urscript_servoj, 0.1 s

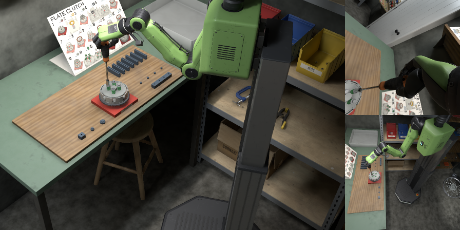R joints 13 4 122 -82 -34, 551 -203 1174, 35 -40 -85, 88 44 16, 26, tips 15 25 124, 24 66 125, 7 65 126, -10 43 56. Torso joints 928. Base. Camera -8 1325 2317, 12 -72 -69, -98 -20 4
servoj([0.2345, 0.0681, 2.1374, -1.4295, -0.5858])
rq_move(187)
set_thumb([0.015, 0.025, 0.124])
set_index([0.024, 0.066, 0.125])
set_middle([0.007, 0.065, 0.126])
set_ring([-0.010, 0.043, 0.056])
set_torso([0.928])
set_base([0.000, 0.000, 0.0000])

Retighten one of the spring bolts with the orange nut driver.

servoj([0.2409, 0.0650, 2.1439, -1.4437, -0.5875])
rq_move(227)
set_thumb([0.018, 0.041, 0.120])
set_index([0.022, 0.055, 0.122])
set_middle([0.007, 0.059, 0.124])
set_base([0.000, 0.000, -0.0003])
